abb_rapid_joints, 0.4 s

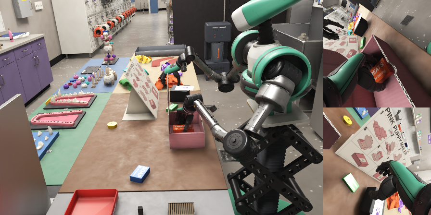R joints 21 35 -4 133 9 -107 17, 454 -325 962, 0 -34 -94, 99 -16 6, 66, tips 15 6 124, 21 87 125, 4 88 125, -12 87 122, -27 90 109. L joints 43 31 -61 117 48 -64 -27, 393 -47 821, 28 0 -96, -1 100 0, 65, tips 15 -7 125, 21 -87 126, 4 -87 125, -13 -87 121, -27 -89 109. Torso joints 242. Base. Camera 427 1185 1476, 5 -91 -40, -100 -3 -5
T_ROB_R: MoveAbsJ [20.9,35.3,-4.4,132.9,9.1,-107.4,16.7], vmax, fine, tool0;
T_ROB_R: g_MoveTo 66.2;
T_ROB_R: Set_thumb [14.9,5.9,123.9];
T_ROB_R: Set_index [21.3,86.7,124.9];
T_ROB_R: Set_middle [3.6,87.7,125.2];
T_ROB_R: Set_ring [-12.4,87.5,121.7];
T_ROB_R: Set_little [-27.3,89.8,109.0];
T_ROB_L: MoveAbsJ [42.9,31.1,-61.1,116.9,47.9,-63.7,-27.0], vmax, fine, tool0;
T_ROB_L: g_MoveTo 64.7;
T_ROB_L: Set_thumb [14.6,-7.0,124.6];
T_ROB_L: Set_index [21.2,-86.7,125.8];
T_ROB_L: Set_middle [3.8,-86.8,125.0];
T_ROB_L: Set_ring [-12.5,-86.8,121.3];
T_ROB_L: Set_little [-27.5,-89.3,109.2];
Set_torso [242.3];
Set_base [0.0,0.0,0.0];

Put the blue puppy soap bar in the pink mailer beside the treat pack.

T_ROB_R: MoveAbsJ [20.9,35.3,-4.4,132.9,9.0,-107.5,16.8], vmax, fine, tool0;
T_ROB_R: Set_thumb [14.9,6.0,123.9];
T_ROB_R: Set_index [21.3,86.9,124.9];
T_ROB_R: Set_middle [3.6,87.8,125.2];
T_ROB_R: Set_ring [-12.4,87.6,121.7];
T_ROB_R: Set_little [-27.3,90.0,109.3];
T_ROB_L: MoveAbsJ [48.6,34.0,-53.8,125.9,55.5,-74.5,-20.2], vmax, fine, tool0;
T_ROB_L: g_MoveTo 76.5;
T_ROB_L: Set_thumb [14.6,-1.1,124.5];
T_ROB_L: Set_index [21.2,-92.6,125.8];
T_ROB_L: Set_middle [3.8,-92.8,125.0];
T_ROB_L: Set_ring [-12.5,-92.7,121.3];
T_ROB_L: Set_little [-27.5,-94.2,107.2];
Set_base [-0.2,0.0,0.0];
